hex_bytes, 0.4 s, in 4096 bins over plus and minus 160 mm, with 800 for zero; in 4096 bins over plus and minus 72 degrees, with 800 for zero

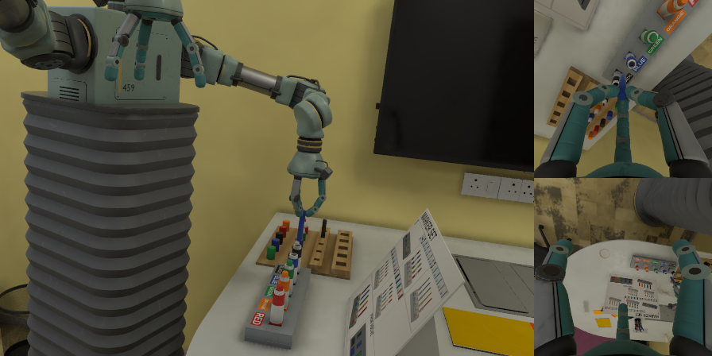R -191 17 794, 0 100 0, 52 0 85, 142, tips 0 -82 147, 71 41 147, -71 41 147. L 116 318 1112, 0 100 0, -58 0 -81, 8, tips 0 12 146, 12 -7 146, -8 -5 146. Base. Camera 534, 2 21 98, 100 -9 0

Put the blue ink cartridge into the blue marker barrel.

7FF7F88028008008000008008008008008008008008008008228E18D3800800800FFF800800800800800800800800800800800800
